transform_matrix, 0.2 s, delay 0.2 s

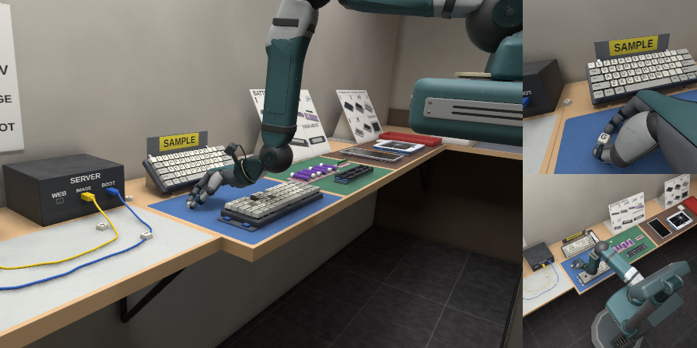R 619 158 834, 38 62 -69, 85 -53 0, 12, tips 16 28 125, 15 66 126, 6 43 74. Camera -23 775 1138, 56 -79 -25, -80 -59 6
matrix: 0.361 0.850 0.383 0.619 0.586 -0.526 0.616 0.158 0.725 0.002 -0.689 0.834; gripper: 0.012; thumb: 0.016 0.028 0.125; index: 0.015 0.066 0.126; middle: 0.006 0.043 0.074

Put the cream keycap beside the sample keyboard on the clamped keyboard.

matrix: 0.359 0.842 0.403 0.617 0.564 -0.539 0.625 0.157 0.744 0.003 -0.669 0.834; gripper: 0.000; thumb: 0.015 0.036 0.125; index: 0.015 0.059 0.125
